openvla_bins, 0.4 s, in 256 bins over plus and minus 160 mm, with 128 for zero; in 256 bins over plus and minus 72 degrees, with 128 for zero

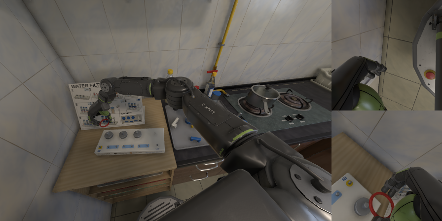R -327 59 580, 1 70 71, -97 17 -15, 44, tips 16 16 124, 24 75 125, 6 76 126, -10 40 64, -21 39 59. L -235 806 545, 54 84 2, 70 -43 -58, 96, tips 15 12 123, 21 -106 124, 4 -106 125, -13 -107 122, -28 -104 102. Base. Head -25 45. Camera 1443, 0 -71 -71

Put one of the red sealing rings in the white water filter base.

118 161 159 128 139 139 112 128 128 128 128 128 128 128 128 127 128 128 128 128 128 128 128 128 128 128 128 128 255 128 128 128 128 128 128 128 128 128 128 128 128 128 128 128 128 128 128 128 128
